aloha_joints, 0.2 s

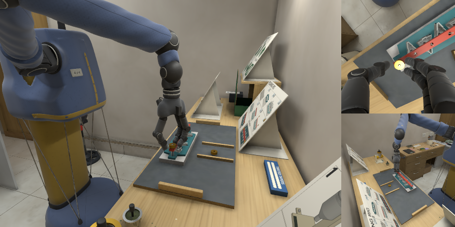R joints 117 39 -125 102 -69 17 96, 780 -277 98, -1 0 -100, 58 81 0, 36, tips 0 -32 178, 15 26 178, -15 26 178. Torso joints 598. Base. Camera 994 -902 428, -31 90 -31, 95 32 -2
[2.041, 0.683, -2.174, 1.786, -1.211, 0.293, 1.668, 0.24, 0.000, -0.032, 0.178, 0.015, 0.026, 0.178, -0.015, 0.026, 0.178, 0.598, 0.000, 0.000, 0.000]

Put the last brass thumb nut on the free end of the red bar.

[2.049, 0.683, -2.169, 1.786, -1.219, 0.300, 1.667, 0.21, 0.000, -0.029, 0.177, 0.015, 0.026, 0.177, -0.015, 0.026, 0.178, 0.598, 0.000, 0.000, 0.000]
